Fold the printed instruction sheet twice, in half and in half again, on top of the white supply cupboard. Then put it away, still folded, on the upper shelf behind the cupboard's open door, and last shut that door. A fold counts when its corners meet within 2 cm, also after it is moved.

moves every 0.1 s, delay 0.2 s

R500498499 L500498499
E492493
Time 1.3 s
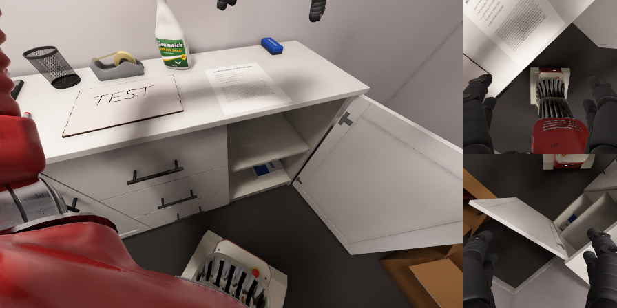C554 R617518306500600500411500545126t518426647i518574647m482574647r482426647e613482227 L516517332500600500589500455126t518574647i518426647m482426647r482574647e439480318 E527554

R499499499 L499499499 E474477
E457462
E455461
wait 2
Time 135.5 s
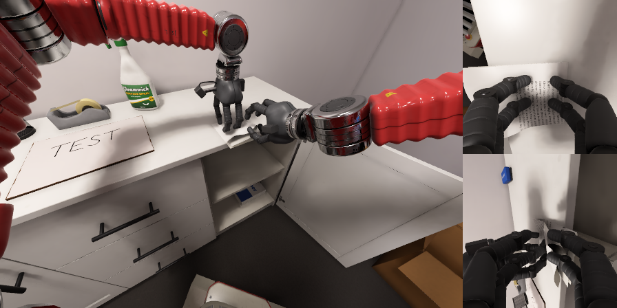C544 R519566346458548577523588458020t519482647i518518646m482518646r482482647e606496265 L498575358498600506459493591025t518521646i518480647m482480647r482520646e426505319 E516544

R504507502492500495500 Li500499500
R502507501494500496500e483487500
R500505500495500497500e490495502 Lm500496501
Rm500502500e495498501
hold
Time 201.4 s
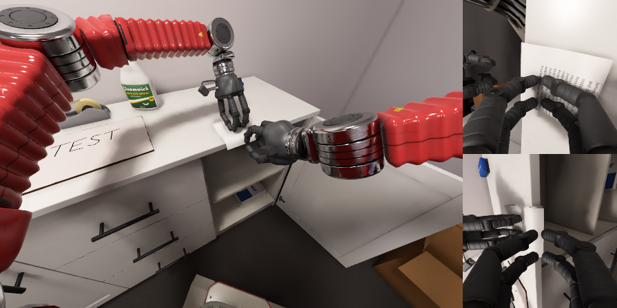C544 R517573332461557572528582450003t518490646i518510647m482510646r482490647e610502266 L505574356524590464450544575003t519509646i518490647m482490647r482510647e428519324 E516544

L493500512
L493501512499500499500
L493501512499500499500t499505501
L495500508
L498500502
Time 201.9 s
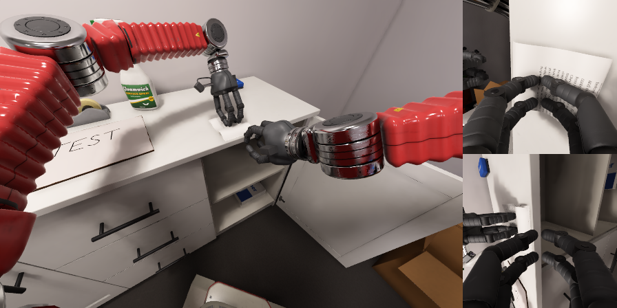C544 R517573332461557572528582450003t518490646i518510647m482510646r482490647e610502266 L502574363526588461451547573003t519509647i518490647m482490647r482510647e430521326 E516544

L499500499500500500500
Lr500502500
Lt500504502
L500500500
L500499500t501504502
L500497500
L500495499
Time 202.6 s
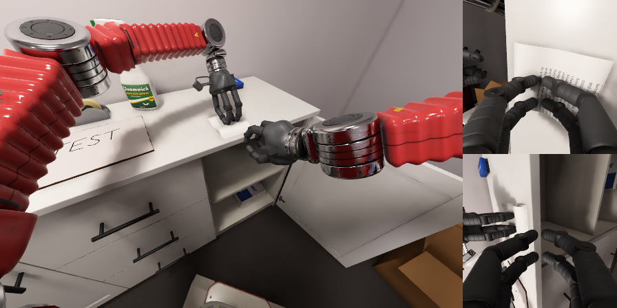C544 R517573332461557572528582450003t518490646i518510647m482510646r482490647e610502266 L501574363526588461451547573004t518510647i518490647m482490647r482510646e430522326 E516544

L500493499r500500501
L500491499r500499500
L500490500t500498499
L499490500t500497499
L499489500
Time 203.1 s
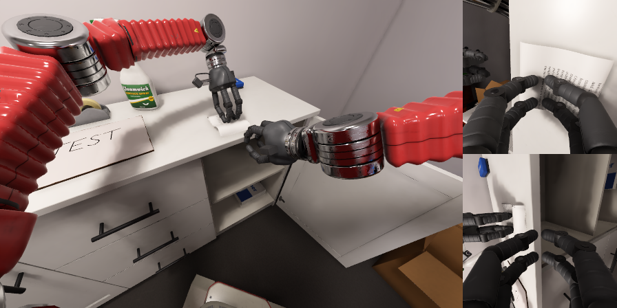C544 R517573332461557572528582450003t518490646i518510647m482510646r482490647e610502266 L501571363526588461451547573008t519513648i518490647m482490647r482511647e431521325 E516544

L499487501
L499486501
L499487501
L499488501
L499492500
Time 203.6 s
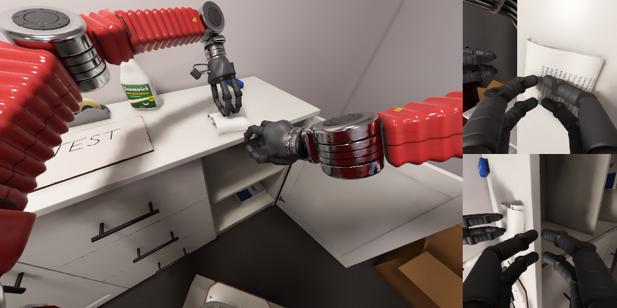C544 R517573332461557572528582450003t518490646i518510647m482510646r482490647e610502266 L501565364526588461451547573005t519511647i518490647m482490647r482510647e432518325 E516544

hold
hold
R502502497506500504500t500498500i500502500m500502500r500498500
R504505495513500507500t500494500i500506500m500505500r500494500
R506507495516500509500t500491500i500509500m500509500r500491500
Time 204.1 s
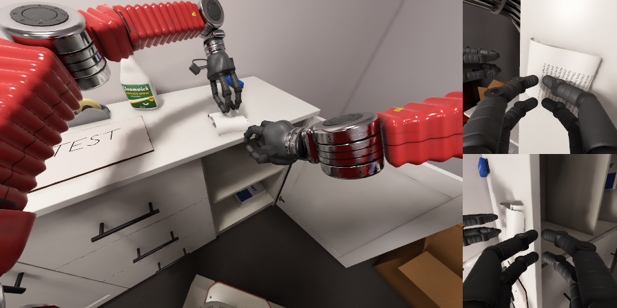C544 R518573331459554574527584453004t518490646i518510647m482510646r482490647e612505266 L500563365526588461451547573005t519511647i518490647m482490647r482510647e433517325 E516544

R504505495516500509500t500490500i500511500m500511500r500489500
R504505494516500509500t500490500i500511500m500511500r500489500
R505506495516500509500 L500498499
R505506496516500509500e512550494
R504506495515500508500e508544493 L499498500500501500500
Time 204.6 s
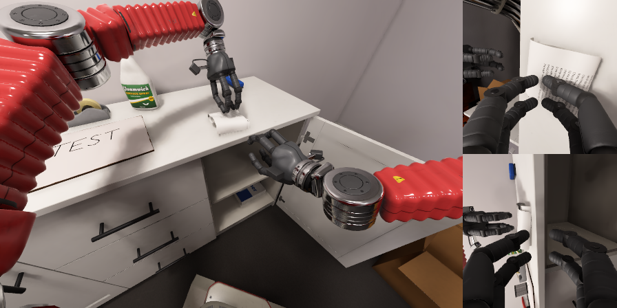C544 R520576329453526584513596477029t518477646i518523647m482523646r482477647e622528267 L500563365526588461451547573005t519511647i518490647m482490647r482510647e432517325 E516544

R502503496510500505500 L494499502502504501500
L489500505503507502500
L486500506503508502500
L487501506503507502500
L491505504503505501500
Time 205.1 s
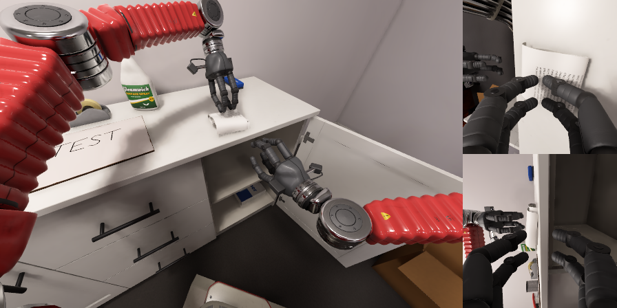C544 R521578328452507587504600494034t518475646i518525647m482525646r482475647e626546264 L496564367521590462456544579005t519511647i518490647m482490647r482510647e434518325 E516544

L495508501502503501500
R500499499 L498510500
L500510500
L500509500
L500509499
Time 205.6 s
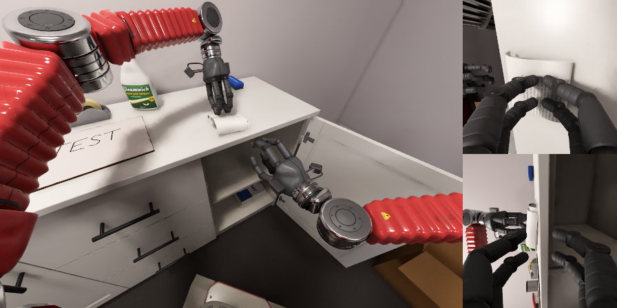C544 R521578328452507587504600494034t518475646i518525647m482525646r482475647e626547264 L494569368518591463460541582005t519511647i518490647m482490647r482510647e433519325 E516544

L501508499
L501506500
L500506500
L500506499
hold
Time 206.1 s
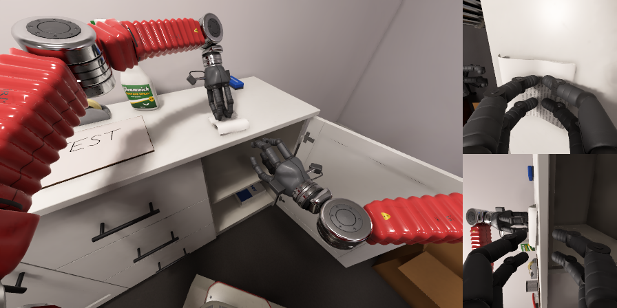C544 R521578328452507587504600494034t518475646i518525647m482525646r482475647e626547264 L494574369518591463460541582004t519510647i518490647m482490647r482510647e433522326 E516544

hold
L501501500500508500500t499502500
L501501500500515500500
L501500501500518500500
L501499501500518500500t500504502
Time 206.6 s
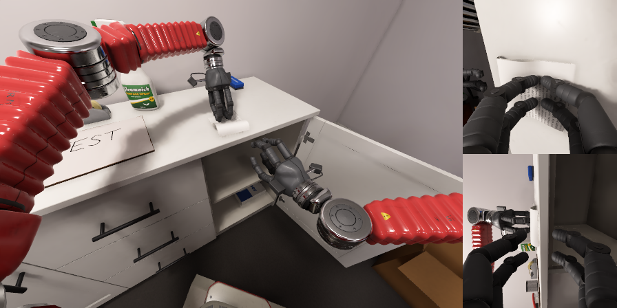C544 R522578328452507587504600494034t518475646i518525647m482525646r482475647e626547264 L494575369514591462469541586002t518508645i518490647m482490647r482509646e436523327 E516544

L501500500500518500500
L501500500500518500500t500504502r500502501
L501500501500518500500
L502500501500518500500t500505502
L502500500500518500500r500502501
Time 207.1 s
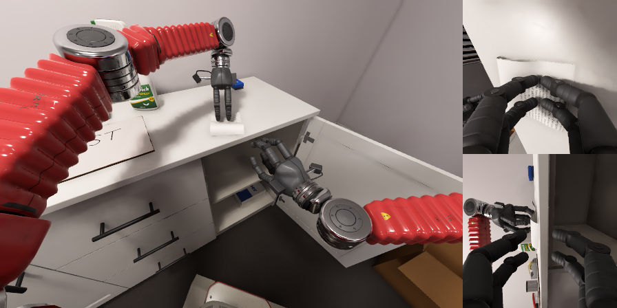C544 R522578328452507587504600494034t518475646i518525647m482525646r482475647e626547264 L494575370501591459499541591002t518508646i518490647m482490647r482509646e446524327 E516544

L501500500500518500500
L501500500500518500500t500506503
L501500500500518500500r500502501
L501500501500518500500
L501501501500518500500t500506502
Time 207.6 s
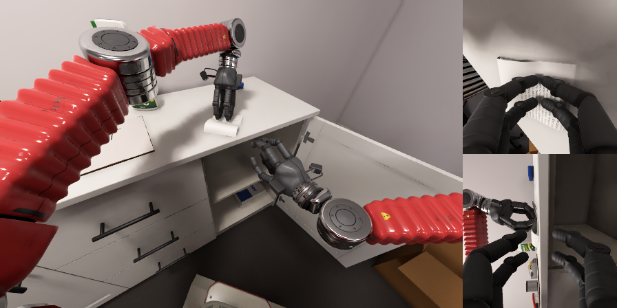C544 R522578328452507587504600494034t518475646i518525647m482525646r482475647e626547264 L495575370489591461526541587003t518509646i518490647m482490647r482510647e453525327 E516544

L501501500500518500500t500506502
L501501500500518500500t500507502
L501501500500518500500
L501501500500518500500t501508503
L501501500500518500500
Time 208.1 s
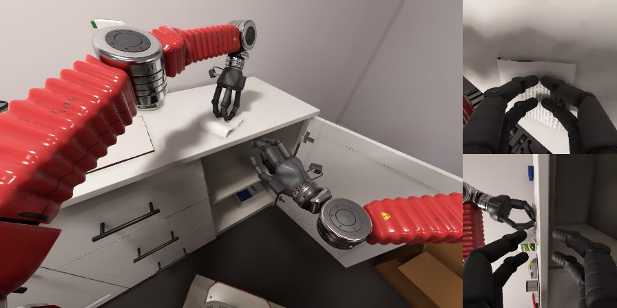C544 R522578328452507587504600494034t518475646i518525647m482525646r482475647e626547264 L495575371475591467556541572003t518509646i518490647m482490647r482510647e459524326 E516544

L501501499500518500500e500493498
L504501494501516500500
L507501488500513500500t500508503
L510501483499509500500e496489497
L511501481500505500500e497488498
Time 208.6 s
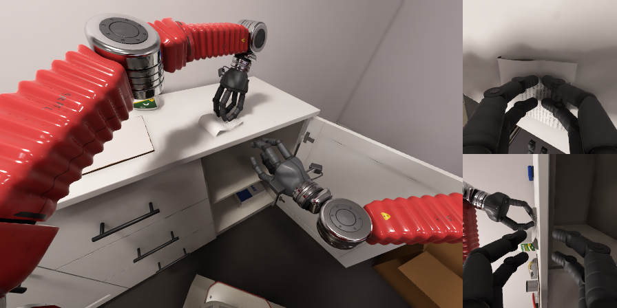C544 R522578328452507587504600494034t518475646i518525647m482525646r482475647e626547264 L496574369466591477574541553004t519510647i518490647m482490647r482510647e458520325 E516544

L511501479500504499500
L511502480499503499500t499507502r500501500
L511501480499503500500
L511501479499503500500
L511501480499503499500
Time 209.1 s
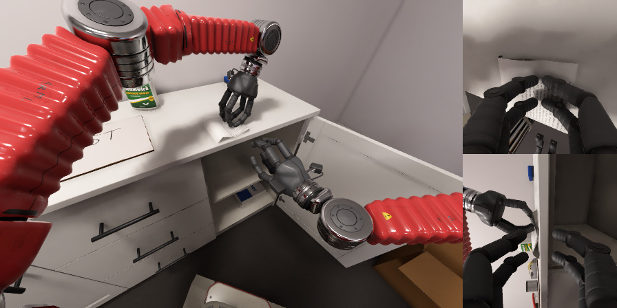C544 R521578328452507587504600494034t518475646i518525647m482525646r482475647e626546264 L502574359465591480578541547005t519511647i518490647m482490647r482510647e456515323 E516544

L510501481499503499500
L506501487t499506503
hold
L501502498499500500500
Lr500500501
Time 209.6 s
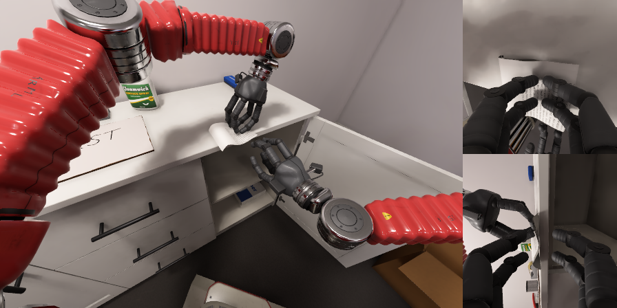C544 R521578328452507587504600494034t518475646i518525647m482525646r482475647e626546264 L506574352464591481580540544005t518511647i518490647m482490647r482511647e456513323 E516544

Lt500506502r500499500
R499498501
R494498508
R489499516501500501500
R487500519 L499501499r500501500
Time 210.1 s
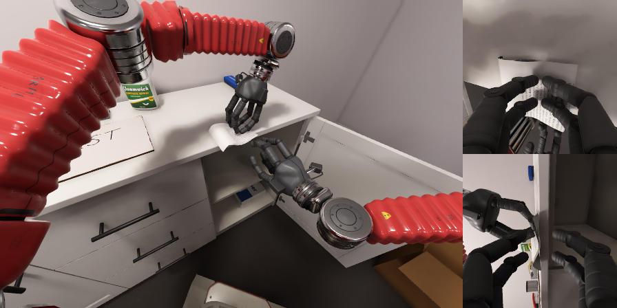C544 R521577330452507587504600494034t518475646i518525647m482525646r482475647e625546266 L506574352464591481580541544004t518510647i518490647m482490647r482510647e456514323 E516544

R489499518501500500500
R491498515
R493499511
R494499510
R494498509e493498506
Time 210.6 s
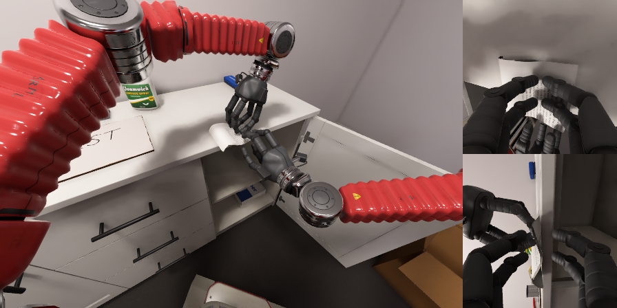C544 R515578338452505588503600495034t518475646i518525647m482525646r482475647e620547271 L506574352464591481580541544004t518510647i518490647m482490647r482510647e456513323 E516544

R497498506e495497504 Lt501506502
Re497497502
hold
Lt500505502
Rt500501500i500498500m500499500r500502500
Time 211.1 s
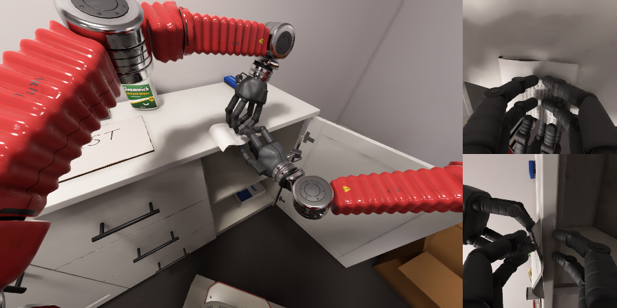C544 R514578342452505588503600496034t518475646i518525647m482525646r482475647e617546274 L506574352464591481580541544004t519510647i518490647m482490647r482510647e456514323 E516544

Rt500504500i500494500m500495500r500505500
Rr500505500
Rt500504500i500494500m500495500r500505500 Lt500505502
Rt500504500i500494500m500495500r500505500
Rt500504500i500494500m500495500r500505500 Lr500499500
Rt500504500i500494500m500495500r500505500 Lt500504502r500499500
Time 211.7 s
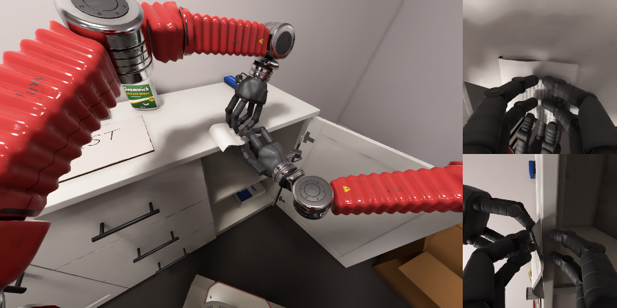C544 R514578342452505588503600495022t518480646i518518647m482519646r482481647e617546274 L506574352464591481580541544004t518510647i518490647m482490647r482510647e456514323 E516544

Rt500504500i500494500m500495500r500505500
Rt500504500i500494500m500495500r500505500 Lr500501500
Rt500504500i500494500m500495500r500505500 Lr500501500
Rt500504500i500494500m500495500r500506500
Rt500504501i500494500m500495500r500506500
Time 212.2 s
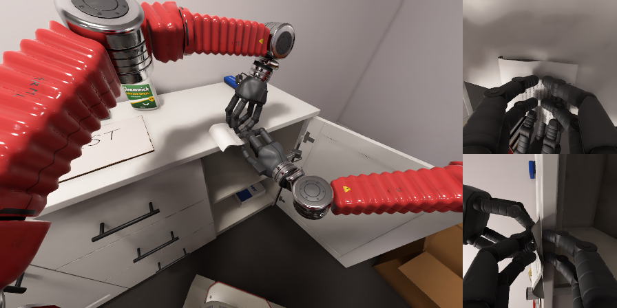C544 R514578342452505588503600495007t518487646i518510647m482512647r482488647e617546274 L506574352464591481580541544004t518510647i518490647m482490647r482510646e456514323 E516544

Rt500504500i500494499m500495500r500506499 Lt500504501
R499499500t500505500i500493499m500494500r500506500
R499499500t500506499m500493499r500507499
Rt500506499i500497499m500493499r500507499
Rt500503499i500495498m500496498r500504498
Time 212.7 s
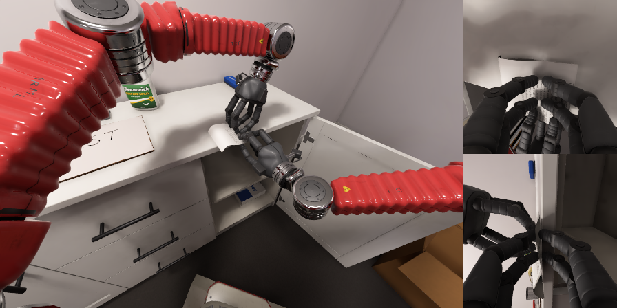C544 R514578342452505587503600495000t518490647i518506648m482509648r482492648e617546274 L506574352464591481580541544004t519510646i518490647m482490647r482509646e456514323 E516544

Rt500508496i500487494m500488494r500512494 Lr500501501
Rt500513494i500479490m500480490r500520490
Rt500517492i500474486m500475487r500525487
hold
Rr500524487
Lr500502501
Lt500503502
R499499500
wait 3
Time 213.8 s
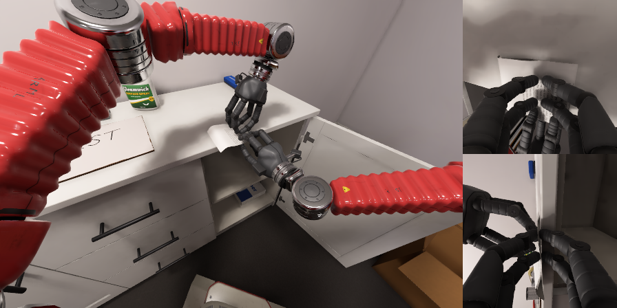C544 R513578342452505588503600495000t518491647i518506648m482508648r482493648e617546274 L506574352464591481580541544004t519509647i518490647m482490647r482509647e456514323 E516544

R500500501
hold
hold
Lt499504502
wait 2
L500482500r500502500e504487494
L498463500e504476489
R499498499 L492453500501502497500t500500499r500500499e492473489
R499497498 L485452499503505493500t500498499r500499500
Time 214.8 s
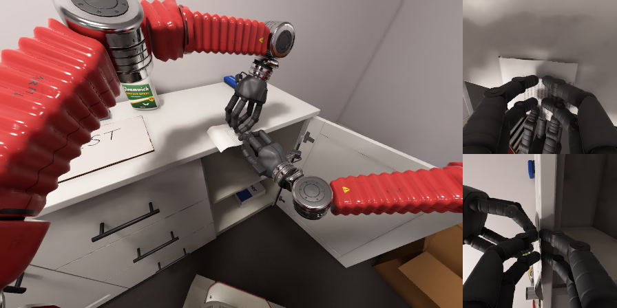C544 R513579342452505587503600495000t518491647i518506648m482508648r482493648e617547273 L506569352464591480580541544007t518513648i518490647m482490647r482511647e457508320 E516544

R501488497 L477454499504507489500t500497499
R505477495499500500500 L472454497505508487500r500499500
R511475492497500499500 L469455495505509486500
R518479490496500498500 L469455496505510486500
R526487486494500496500 L469455497506509486500
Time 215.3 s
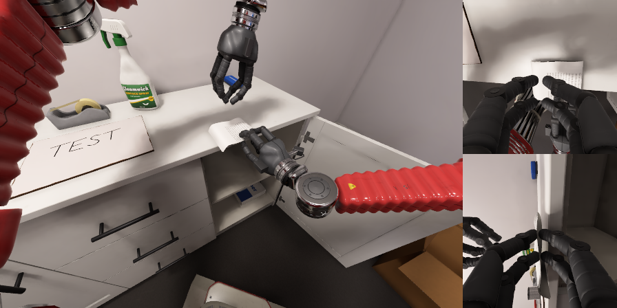C544 R515572340452507587503600494000t518491647i518506648m482508648r482493648e620540271 L496544352479597490590523536004t518510647i518490647m482490647r482510647e435495315 E516544

R533494483492500495500 L471458497505509486500
R535497481492500496500e525476462 L482474497503506492500e475496490
R536500483492500496500 L494491499e492497495
R535508484492500496500 L501499499500500500500
R529517485494500497500 L500499499
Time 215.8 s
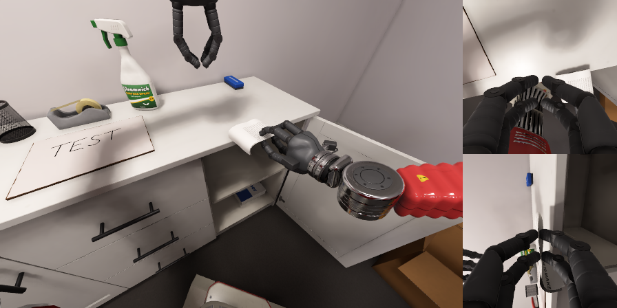C544 R531569332453521586510598482000t518491647i518506648m482508648r482493648e633528253 L483526352500600500597500523004t518510647i518490647m482490647r482510647e418493309 E516544

R518530490
R507543496501500500500
R501549500503500501500
R500547500504500502500
R500548498504500502500e497547502
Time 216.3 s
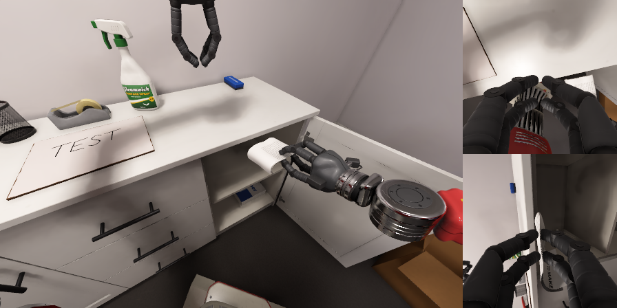C544 R542585327454527584513596476000t518491648i518506648m482508648r482493648e638541245 L483526351500600500597500524004t518510647i518490647m482490647r482510647e417493309 E516544

R500548499504500502500e494543502
R500547500504500502500e493541500
R500545499504500502500e492538499
R500528498
R499508499
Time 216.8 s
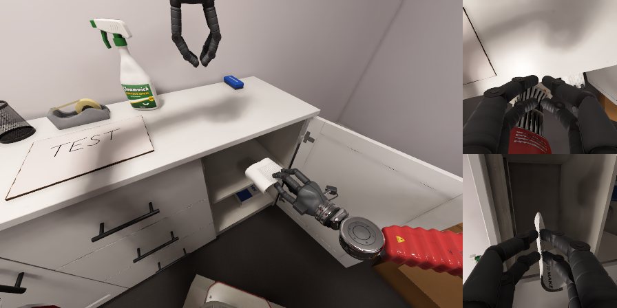C544 R542612327453519586509598483000t518491647i518506648m482508648r482493648e636565246 L483526351500600500597500524004t518510647i518490647m482490647r482510647e418492309 E516544

hold
L500499499
hold
hold
R500497499
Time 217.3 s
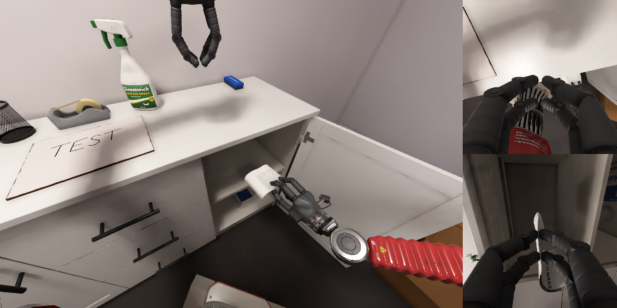C544 R542617327453517586509598485000t518491647i518506648m482508648r482493648e635566246 L483526351500600500597500524004t518510647i518490647m482490647r482510647e418493309 E516544

hold
R500498500
R500498500
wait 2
R500501499e501508496 L500501499e500506503
R500508499e502524488 L500507500e500519511
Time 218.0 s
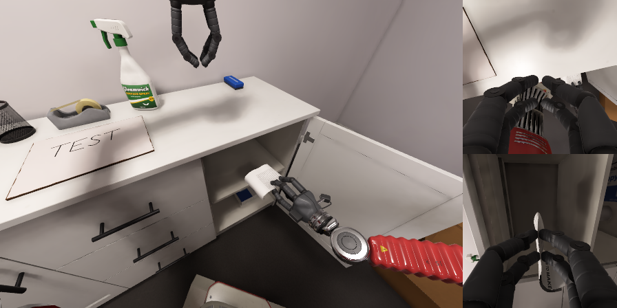C544 R542616328453518586509598485000t518491647i518506648m482508648r482493648e635566246 L483526351500600500597500524004t518510647i518490647m482490647r482510647e418493309 E516544

R500516499e503538484 L500516501499500500500e500533517
R500522499499500501500e502546483 L500523502e500541519
R500525499e501546485 L500526501e499543518
R499524499e500543488 L500524499e499540516
R500523499e500540490 L499523499e500537515
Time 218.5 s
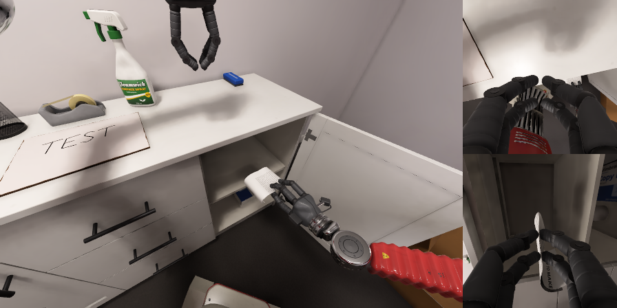C544 R541618324452519586508598483000t518491647i518506648m482508648r482493648e635578235 L482528349500600499597500524004t518510647i518490647m482490647r482510647e416502314 E516544

R500521500e500535493 L500521500e500530511
R500518500e500531495 L500518498e500523507
R499516499e500530495 L500516498e499519505
R500515499e500530494 L499516498e499519505
R500516499501500500500e500532493 L499516498e498519505
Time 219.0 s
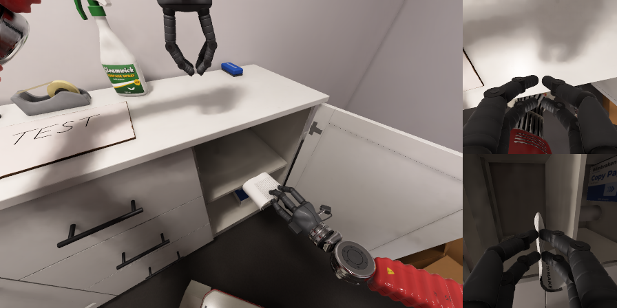C544 R539618319452518586508598484000t518491647i518506648m482508648r482493648e634585226 L481528343500600499597500524004t518510647i518490647m482490647r482510647e414506313 E516544

R500512500e501530494 L499511498e500517504
Re500521494 L499503497e500510502
R500498500501500500500 L499497497501500500500
hold
hold
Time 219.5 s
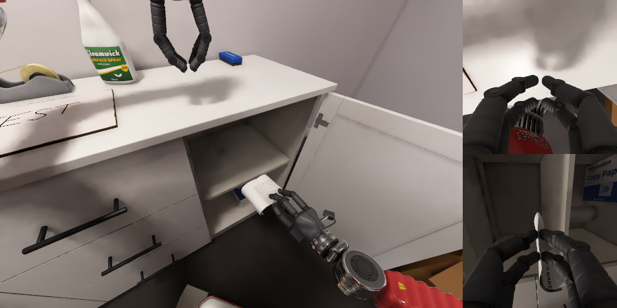C544 R538614313452518586508598484000t518491647i518506648m482508648r482493648e633586218 L479525338500600499597500524004t518510647i518490647m482490647r482510647e412503310 E516544

hold
hold
R498500501
R488508510502500500500
R477516520504500501500
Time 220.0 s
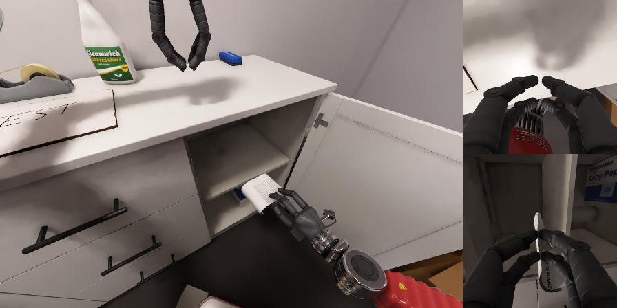C544 R538614314452517586508599485000t518491647i518506648m482508648r482493648e633587218 L479524338500600500597500524004t518510647i518490647m482490647r482510647e412503310 E516544

R472519525504500502500
R472518525504501502500
R474515525503501502500
R476512524502500502500
R477508525502500501500
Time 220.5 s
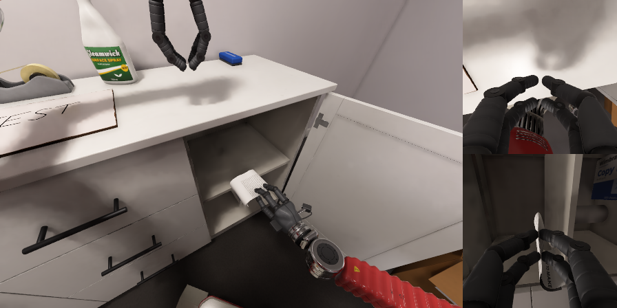C544 R525623326452510587505599491000t518491647i518506648m482508648r482493648e617603228 L479524338500600500597500524004t518510647i518490647m482490647r482510647e412503310 E516544

R479506524502500500500
R479504524502500500500
R481503522501500501500
R488501513
R496500504
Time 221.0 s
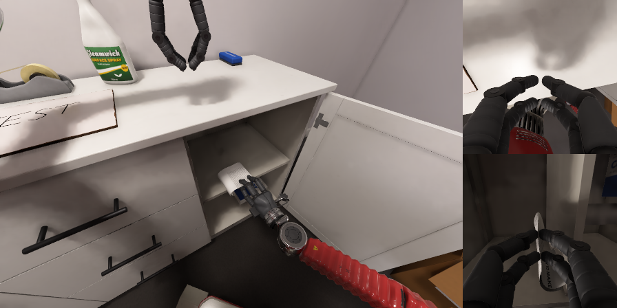C544 R514627338452506588504600495000t518491647i518506648m482508648r482493648e605609236 L479524338500600500597500524004t518510647i518490647m482490647r482510647e412503310 E516544

hold
hold
hold
hold
R505506502
R511513504
